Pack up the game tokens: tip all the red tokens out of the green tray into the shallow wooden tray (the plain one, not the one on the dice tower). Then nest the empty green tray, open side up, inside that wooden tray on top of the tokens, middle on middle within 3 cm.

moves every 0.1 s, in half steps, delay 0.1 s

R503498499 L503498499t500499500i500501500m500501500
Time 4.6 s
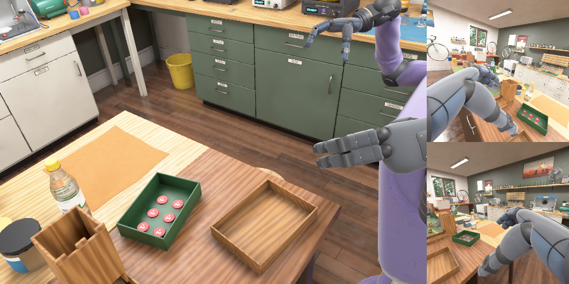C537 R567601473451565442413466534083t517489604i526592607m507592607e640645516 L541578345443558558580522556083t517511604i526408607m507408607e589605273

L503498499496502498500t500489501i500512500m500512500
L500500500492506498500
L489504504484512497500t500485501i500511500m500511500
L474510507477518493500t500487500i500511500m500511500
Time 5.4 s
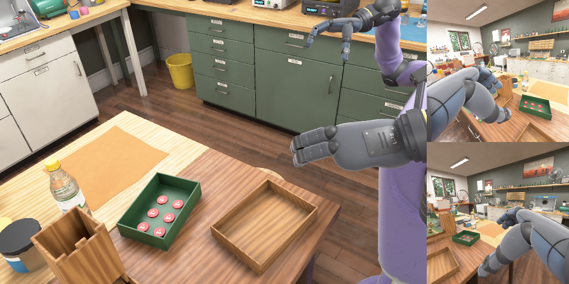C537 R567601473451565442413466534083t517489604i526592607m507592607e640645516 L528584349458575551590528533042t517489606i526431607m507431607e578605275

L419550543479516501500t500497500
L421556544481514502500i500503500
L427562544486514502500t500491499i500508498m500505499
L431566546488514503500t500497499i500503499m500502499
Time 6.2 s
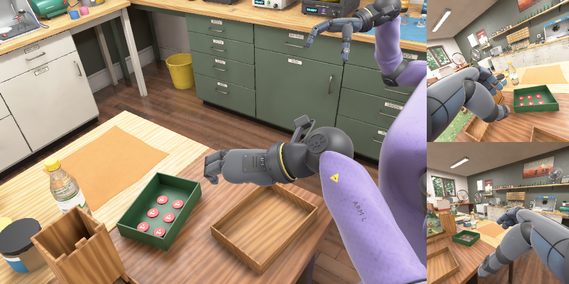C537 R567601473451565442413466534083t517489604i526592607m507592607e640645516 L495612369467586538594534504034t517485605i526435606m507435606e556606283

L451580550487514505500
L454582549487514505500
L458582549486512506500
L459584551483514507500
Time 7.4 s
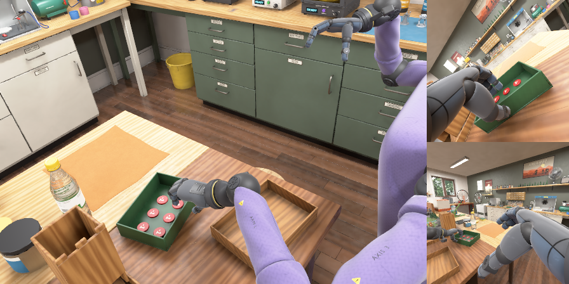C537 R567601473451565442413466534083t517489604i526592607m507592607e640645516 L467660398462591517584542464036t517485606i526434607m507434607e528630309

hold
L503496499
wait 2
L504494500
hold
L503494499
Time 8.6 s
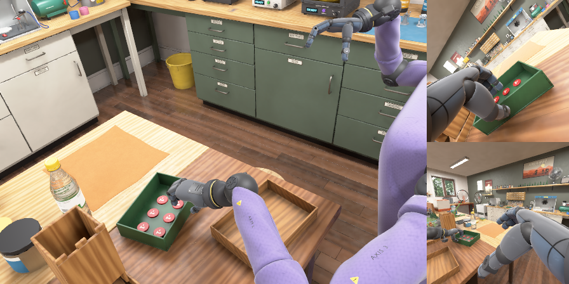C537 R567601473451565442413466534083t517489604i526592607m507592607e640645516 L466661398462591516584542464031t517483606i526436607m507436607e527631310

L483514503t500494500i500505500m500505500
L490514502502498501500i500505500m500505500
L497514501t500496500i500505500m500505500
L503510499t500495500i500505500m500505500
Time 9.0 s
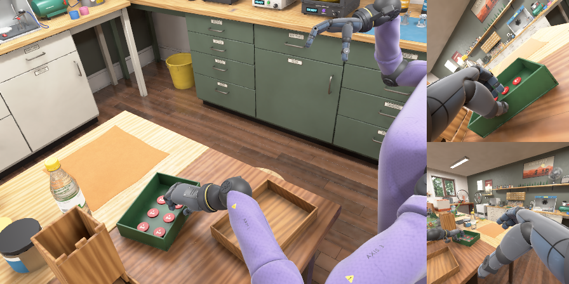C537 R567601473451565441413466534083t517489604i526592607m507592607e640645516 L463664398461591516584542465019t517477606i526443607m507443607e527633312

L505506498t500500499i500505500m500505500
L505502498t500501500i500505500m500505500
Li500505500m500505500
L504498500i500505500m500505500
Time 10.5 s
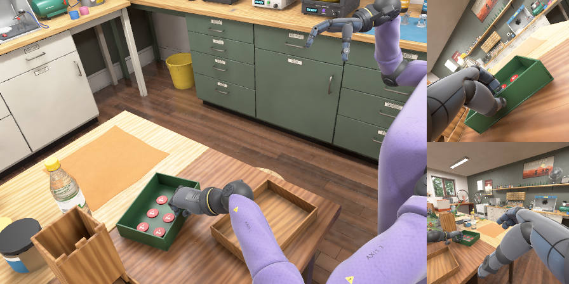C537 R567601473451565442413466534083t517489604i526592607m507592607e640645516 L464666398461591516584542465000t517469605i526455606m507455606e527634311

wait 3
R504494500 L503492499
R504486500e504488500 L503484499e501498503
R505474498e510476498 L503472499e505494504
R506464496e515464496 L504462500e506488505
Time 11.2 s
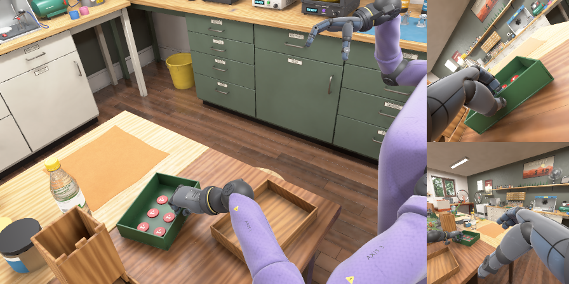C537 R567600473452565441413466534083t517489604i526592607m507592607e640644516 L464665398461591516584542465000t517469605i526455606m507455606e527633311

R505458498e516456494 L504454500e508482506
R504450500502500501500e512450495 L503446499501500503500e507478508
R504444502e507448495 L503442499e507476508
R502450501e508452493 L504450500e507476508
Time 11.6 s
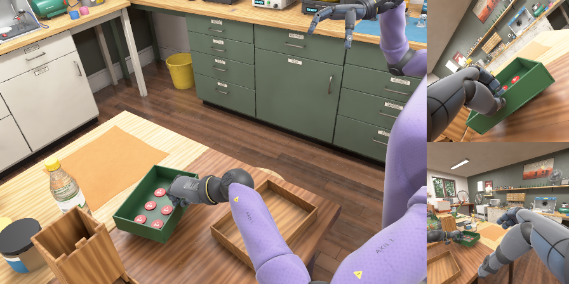C537 R568592473451565442413465534083t517489604i526592607m507592607e643634515 L464657398461591516584542466000t517468604i526455606m507454606e529629312

R503454499e510454494 L502452501e506474510
R504458500e512458493 L502456501e506474510
R504456502e510456494 L503452499e506472510
R502456501e508458493 L504454500e507472508
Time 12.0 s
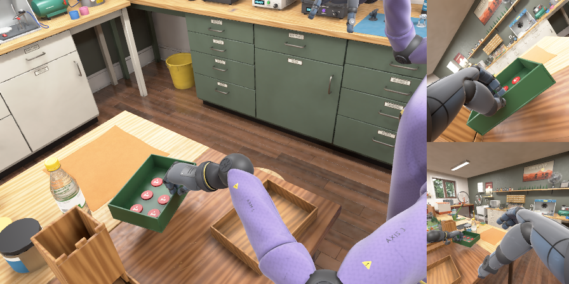C537 R568580473451565442413465534083t517489604i526592607m507592607e645623514 L464646398460590516584543466000t517468604i526454606m507454606e531623313

R503456499e508458493 L504454500e506472510
R503456499e508458493 L503454499e506472510
R503454499e507456495 L503454499e506470510
R503456499e507456495 L502452501t503476489i500520487e505470509
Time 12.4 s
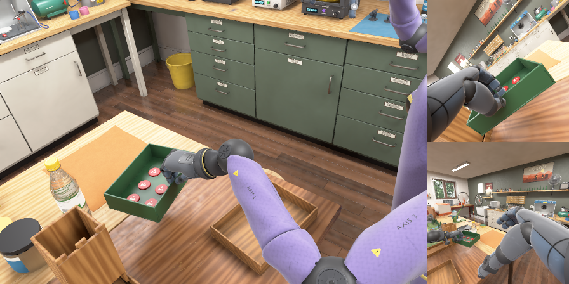C537 R568572473451565442413465534083t517489604i526592607m507592607e647613512 L464638398460590516584543466000t517468604i526454606m507454606e533616314

R504460502e507462495 L504458502e505472512
R504458502e505460494 L503458499e506472510
R503458499e505458494 L503456499e506472510
R503458499e505458494 L504456502e505472512
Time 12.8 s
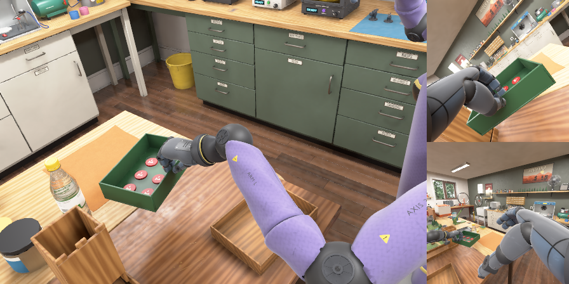C537 R568562473451565442413465534083t517489604i526592607m507592607e648604511 L464628398460590516584543466000t517468604i526454606m507454606e534609315

R502458501e505458494 L503456499e505472512
R502456501498500499500e504456495 L503452499500500500500e507472512
R503458499e504458495 L503456499e506476514
R504466500e507464495 L504464502e509480513
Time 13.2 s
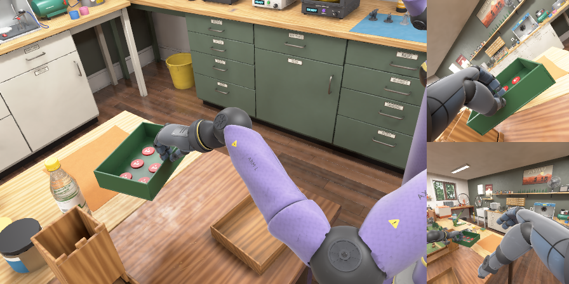C537 R567553473451565442413465534083t517489604i526592607m507592607e650594510 L464618398461591516584542466000t517468604i526454606m507454606e536603317

R504476502e509474495 L502476501e509486513
L502484501e507500512
L504494500e502508510
hold
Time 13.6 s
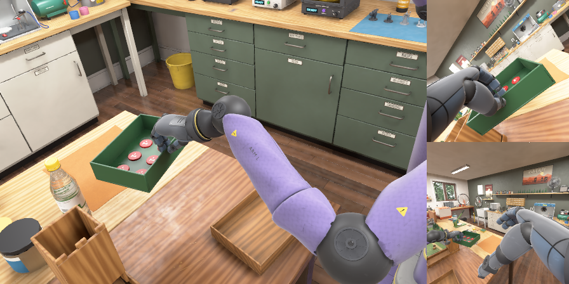C537 R567548473451565441413466534083t517489604i526592607m507592607e651588509 L464614398461591516584542465000t517468604i526454606m507454606e538600319

R503494499
L503492499
hold
L503502499
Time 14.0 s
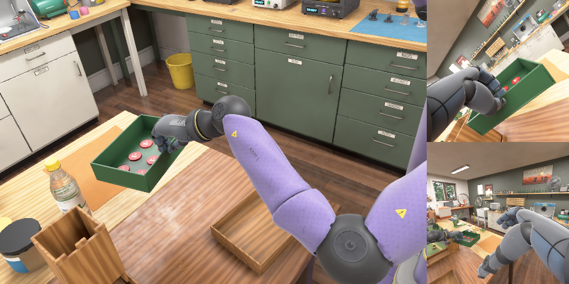C537 R567548473452565441413466534083t517489604i526592607m507592607e651588509 L464614398461591516584542465000t517468604i526454606m507454606e538600319

L504516500
L504540500
L503564499
L503586499
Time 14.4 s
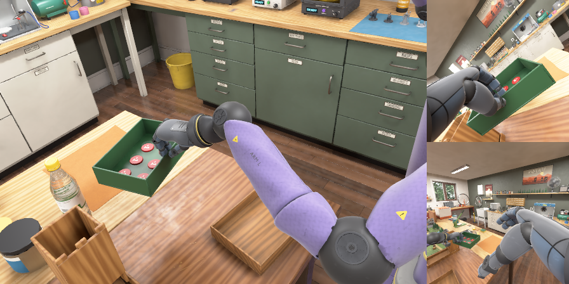C537 R567548473452565441413466534083t517489604i526592607m507592607e651588509 L464619398461591516584542465000t517468604i526455606m507454606e539602319

L504596500
L504600500
L504598500t504477489i500520486m500512493
L503588499
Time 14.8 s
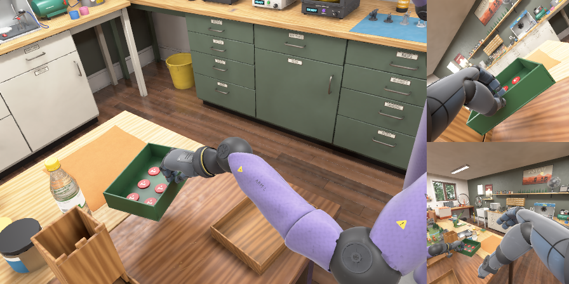C537 R567548473452565441413466534083t517489604i526592607m507592607e651588509 L464640398461591516584542465000t517468604i526454606m507454606e544611321

L503578499
L503564499
L504550500
L503534499
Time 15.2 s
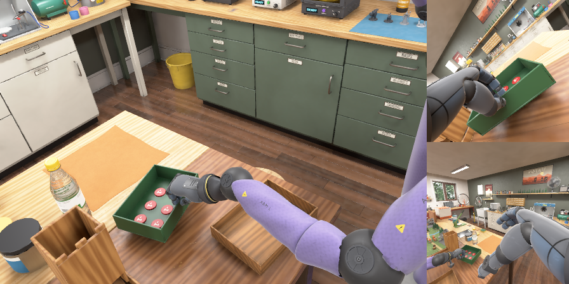C537 R567548473452565441413466534083t517489604i526592607m507592607e651588509 L464657398461591516584542465000t517468604i526455606m507454606e548618325

L502518501
L503506499
hold
L503496499
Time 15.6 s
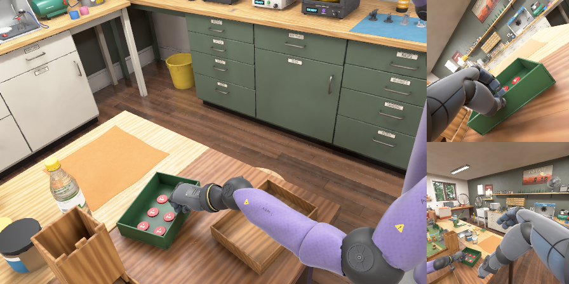C537 R567548473452565441413466534083t517489604i526592607m507592607e651588509 L464664398461591516584542465000t517468604i526455606m507454606e550620328

hold
Lt503478491i500520487
L503496499500500500500t501489496i500510495m500506497
Lt500501500i500499500m500499500
L501496498t500502500i500497500m500497500
Lt500504500i500496500m500496500
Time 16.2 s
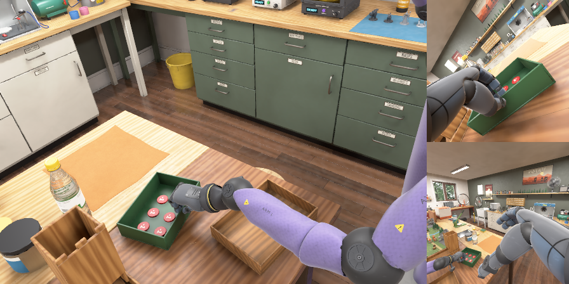C537 R567548473452565441413466534083t517489604i526592607m507592607e651588509 L464665398461591516584542466000t517469605i526454607m507454607e550620328

Lt500505500i500493499m500493499
Lt500506501i500494500
Lt500502501m500496500
hold
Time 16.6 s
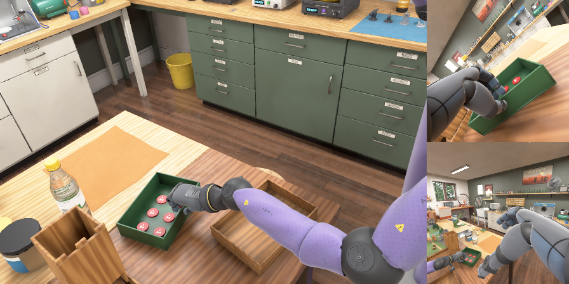C537 R567548473452565441413466534083t517489604i526592607m507592607e651588509 L463664398461591516584542466012t517474605i526447606m507447606e550620328

L503502499t500498500
L503508499e497498505
L503508499
hold
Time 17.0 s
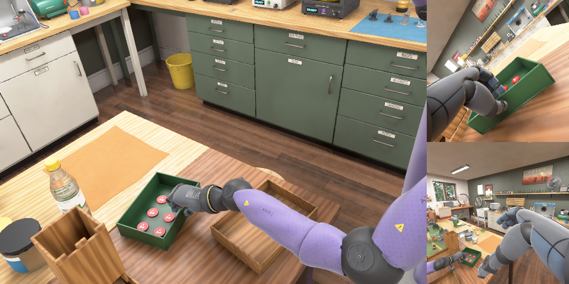C537 R567548473452565441413466534083t517489604i526592607m507592607e651588509 L464665398461591516584542466013t517475605i526446606m507446606e550620328

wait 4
L503498499
hold
hold
Li500501500m500501500
Lt500496500i500505500m500505500
hold
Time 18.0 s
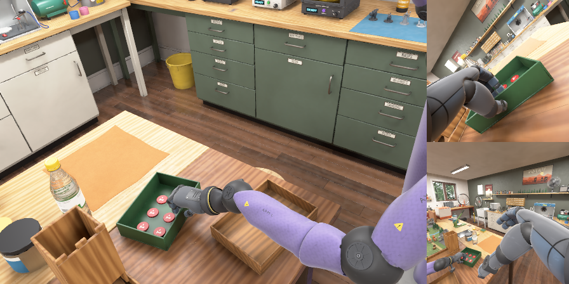C537 R567548473452565441413466534083t517489604i526592607m507592607e651588509 L464666398461591516584542466012t517474605i526446606m507446606e550620328

Lt500496500i500505500m500505500
Lt500496500i500505500m500505500
Lt500501500i500505500m500505500
Lt500499500i500501500m500500499
Lt501487496i500507496m500503498
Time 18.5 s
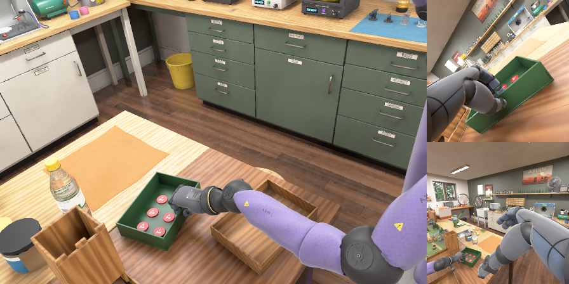C537 R567548473452565441413466534083t517489604i526592607m507592607e651588509 L464666398461591516584542466003t517471606i526453607m507453607e550620328

Lt503475490i500513492m500507496
Lt504471485i500518489m500510495
Lt504473486
Lt504473486i500520488m500511494
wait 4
L503488499
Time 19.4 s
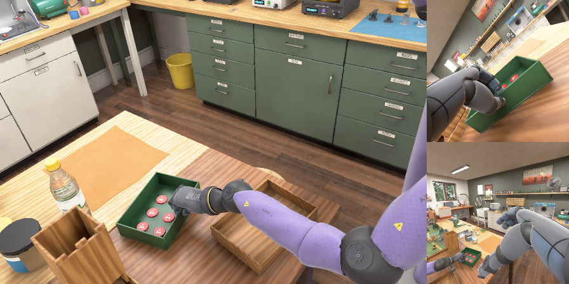C537 R567548473452565441413466534083t517489604i526592607m507592607e651588509 L464667398461591516584542465000t517467605i526453606m507453606e550620328

L503478499
L503462499
L502448501
L503448499
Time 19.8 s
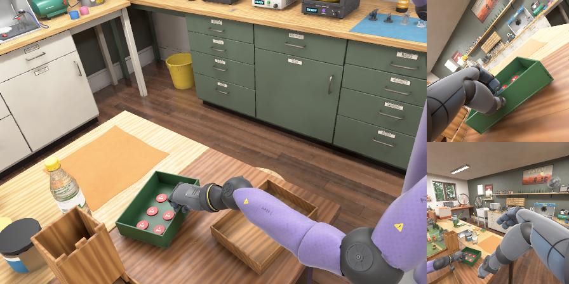C537 R567548473452565441413466534083t517489604i526592607m507592607e651588509 L464663398461591516584542466000t517467605i526453606m507453606e549619327

L504458500
L503474499
hold
hold
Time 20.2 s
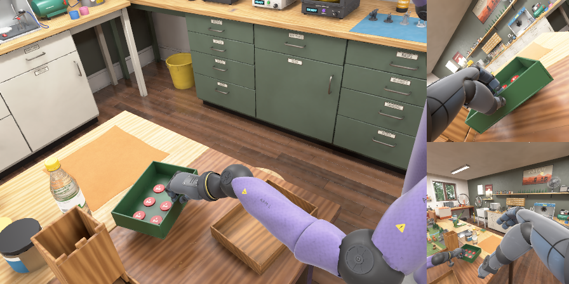C537 R567548473452565441413466534083t517489604i526592607m507592607e651588509 L464654398461591516584542465000t517467605i526453606m507453606e547616324

L509480500502502501500
L521464499503504499500
L546458493508506497500
L574458489517510493500e513484437
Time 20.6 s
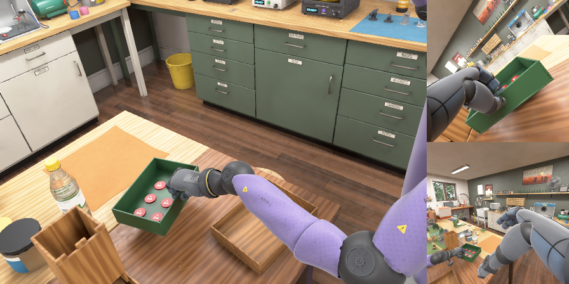C537 R567548473452565441413466534083t517489604i526592607m507592607e651588509 L465651398462591517584542465000t517467605i526453606m507453606e547615322

L588464488523512489500e520480427
L594470486527514486500
L593474488530514484500
L591474487533514483500
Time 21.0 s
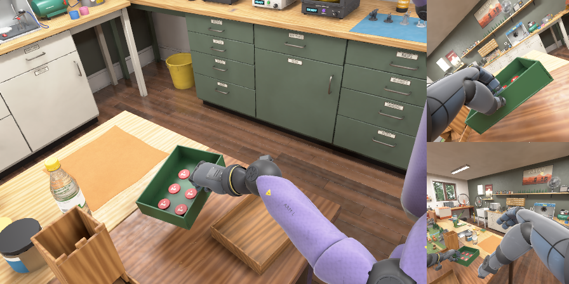C537 R567548473452565441413466534083t517489604i526592607m507592607e651588509 L483644396471590534584541464000t517467605i526453606m507453606e552611306

L588474488533512483500
L584476488531512482500t503474487m500512494
L579478488530512479500
L579480489530512479500
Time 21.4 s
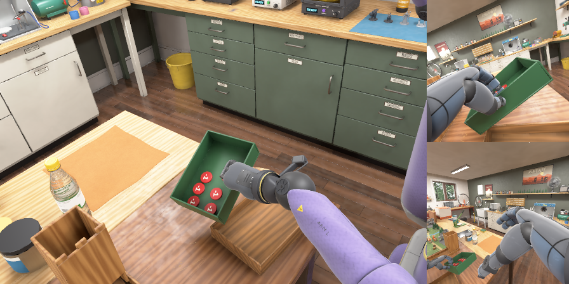C537 R567548473452565441413466534083t517489604i526592607m507592607e651588509 L502639394487582556586538465000t517467605i526453606m507453606e560607293

L576484490530512479500
L573486491531512477500
L571488492528510478500
L572490493528510478500
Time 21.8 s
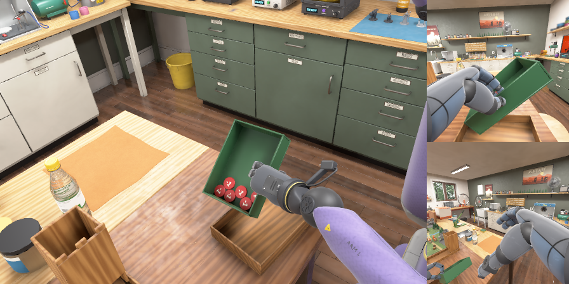C537 R567548473452565441413466534083t517489604i526592607m507592607e651588509 L519636393505568573588531465000t517467605i526453606m507453606e568604285

L572494495528510476500
L571494497528510476500
L567496499527510477500
L561498499523510480500
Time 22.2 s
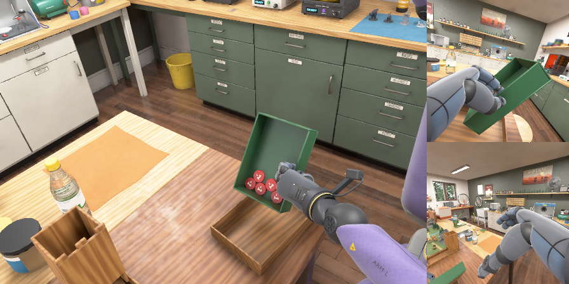C537 R567548473452565441413466534083t517489604i526592607m507592607e651588509 L534634392522549584590522464000t517467605i526453606m507453606e576603280

L543498499516508486500
L527498500512504490500
L513498500
hold
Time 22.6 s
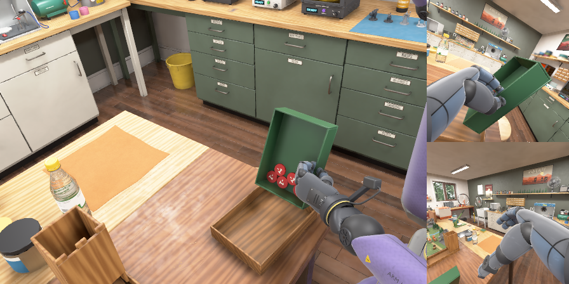C537 R567548473452565441413466534083t517489604i526592607m507592607e651588509 L544634392531535588591516461000t517467605i526453606m507453606e579603279

hold
hold
L499500497504500495500
L495502496509500491500
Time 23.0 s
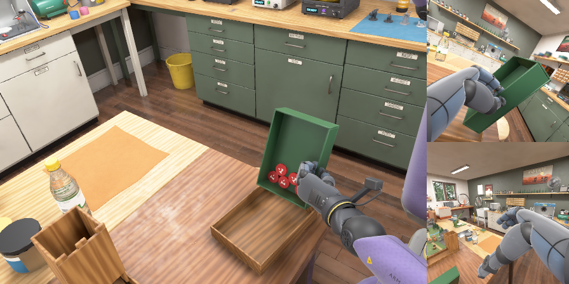C537 R567548473452565441413466534083t517489604i526592607m507592607e651588509 L544634392532534589591516461000t517467605i526453606m507453606e579603279

L492504498516500486500
L487510500521500479500
L484512501525500477500
L484514501526500475500
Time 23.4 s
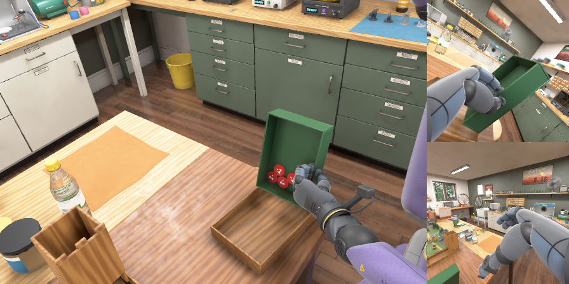C537 R567548473452565441413466534083t517489604i526592607m507592607e651588509 L543635391534524591592511463000t517467605i526453606m507453606e576604281

L485512499524500474500
L485508495523500476500e489516517
L486500493525500477500e493514514
L487494491525500477500e493512514
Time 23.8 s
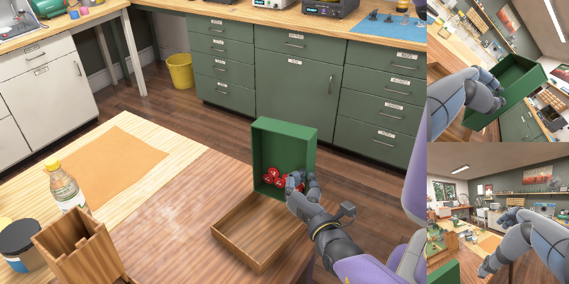C537 R567548473452565441413466534083t517489604i526592607m507592607e651588509 L538638391536497593593498464000t517467605i526454606m507454606e572607284

L484490492523500476500e492510512
L484490492523500476500e494512513
L484488492524500478500
L487488491521500479500
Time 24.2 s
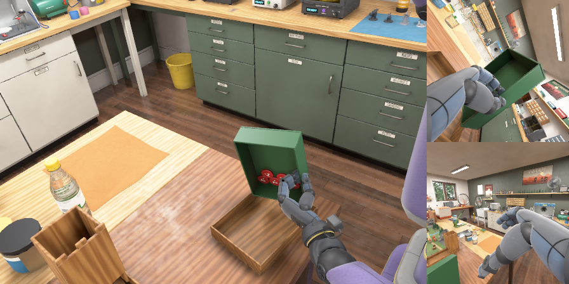C537 R567548473451565441413466534083t517489604i526592607m507592607e651588509 L534636390534477591592489462000t517468605i526454606m507454606e571609287

L488492492517500484500
L492492494513500486500
L495494496509500491500
L499496497506500496500t504472486i500517490m500509496
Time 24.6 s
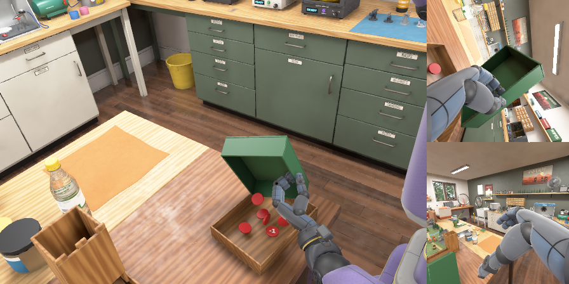C537 R567548473452565441413466534083t517489604i526592607m507592607e651588509 L531634388530459586590481460000t517468605i526455605m507455605e570611289

L500496500
hold
L503496499500500500500
hold
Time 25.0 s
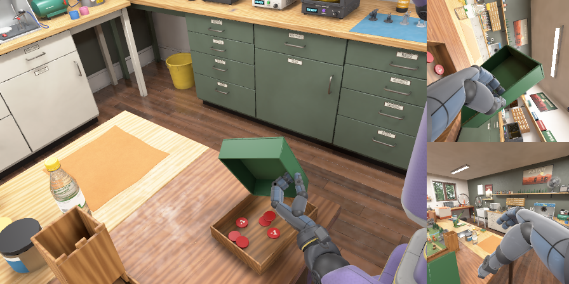C537 R567548473452565441413466534083t517489604i526592607m507592607e651588509 L530634387528455585589479459000t517468605i526455605m507455605e570611289

hold
hold
hold
L503500499499500506500
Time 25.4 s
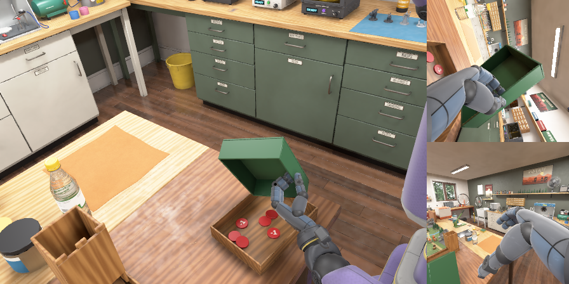C537 R567548473452565441413466534083t517489604i526592607m507592607e651588509 L530634387528455585589479459000t517468605i526455605m507455605e570611289

L501504498496500513500
L502510496491500522500
L501514494488500530500
L501514494488500534500
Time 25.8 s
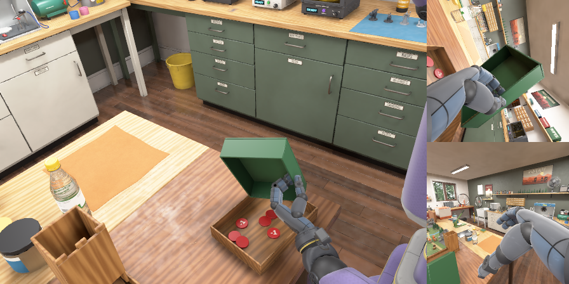C537 R567548473452565441413466534083t517489604i526592607m507592607e651588509 L530636387532461586591485460000t517468605i526455605m507455605e570611289

L498510495487498536500
L498502495485496535500
L499494493483496534500
L499490493484496532500
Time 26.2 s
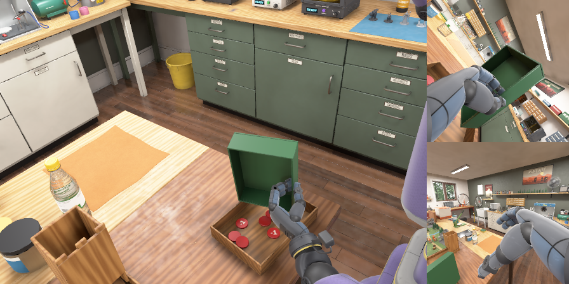C537 R567548473452565441413466534083t517489604i526592607m507592607e651588509 L529639386538479590592505462000t517468605i526455605m507455605e569610289

L497488492484496532500
L497488492484496532500
L497486492482494531500
L498484490481494531500
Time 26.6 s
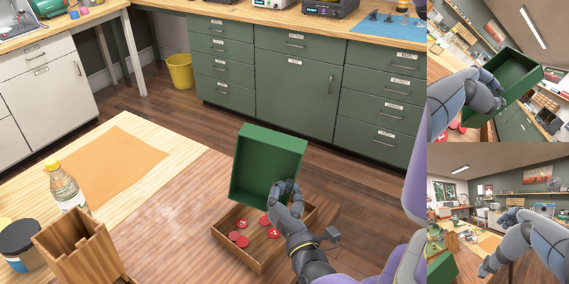C537 R567548473452565441413466534083t517489604i526592607m507592607e651588509 L528638384538500593590522463000t517468605i526455605m507455605e568606286

L498484490481494529500
L499488493484494523500
L500492496489494517500
L502492496496498509500
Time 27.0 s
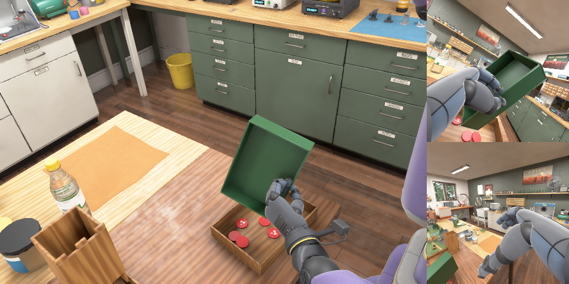C537 R567548473452565441413466534083t517489604i526592607m507592607e651588509 L527636383532519593586534463000t517468605i526454606m507454606e569601282

L503496499498500504500
hold
L503496499
hold
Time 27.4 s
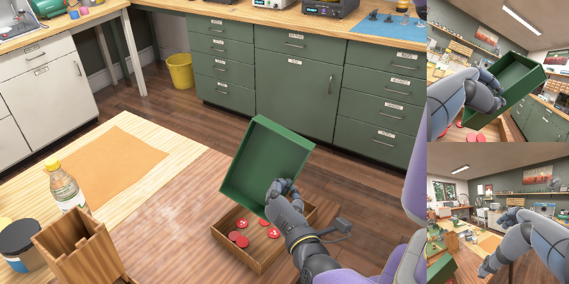C537 R567548473452565441413466534083t517489604i526592607m507592607e651588509 L527636382530525592585537463000t517468605i526454606m507454606e570601282

L502494496497498505500
L500492496489496513500
L501494494482494518500
L501496494477492524500
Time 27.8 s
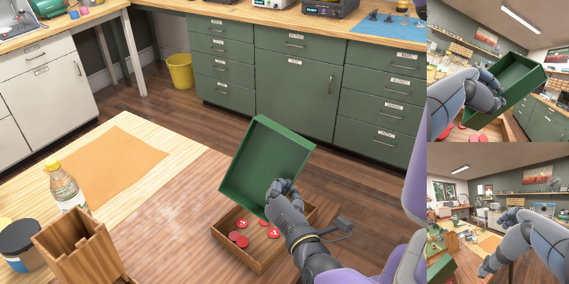C537 R567548473452565441413466534083t517489604i526592607m507592607e651588509 L527635382527529592584540463000t517468605i526454606m507454606e571599281

L501498494474492525500
L503500495472492524500
L503502495472492524500
L504504495471492524500
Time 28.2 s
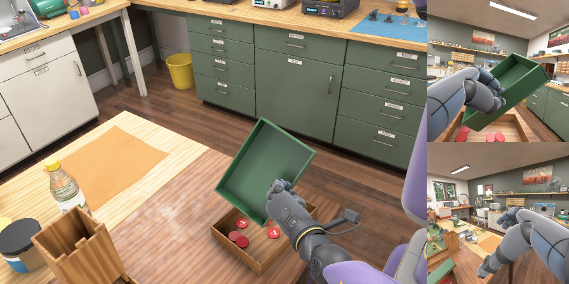C537 R567548473452565441413466534083t517489604i526592607m507592607e651588509 L526636380515550585579546459000t517468605i526454606m507454606e574597278

L504504495470492521500
L504506495469492518500
L505510498469494518500
L504512500469496518500
